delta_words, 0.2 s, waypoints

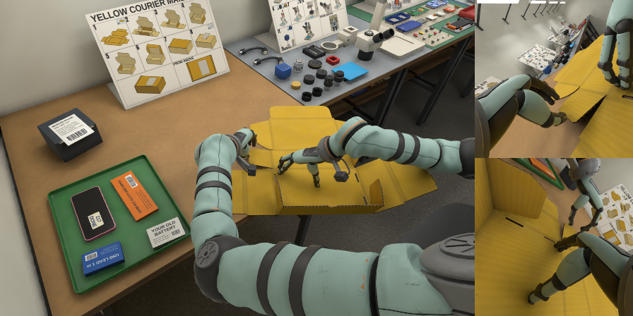R 163 635 541, -2 100 2, -90 -3 44, 81, tips 13 -11 103, 18 90 104, 5 90 105. L 34 609 616, 22 92 33, -32 38 -87, 25, tips 11 -23 104, 18 -61 105, 3 -60 105. Base. Camera 647, 0 72 69, 100 0 0

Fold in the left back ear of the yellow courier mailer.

R down 7 away 1 tipnear 1 tipright 1t500500500i500500500m500516496 L left 2 up 14 near 6 tipnear 2 cw 6 tipleft 2 close 1t523497497i500498500m500498500 B500500500
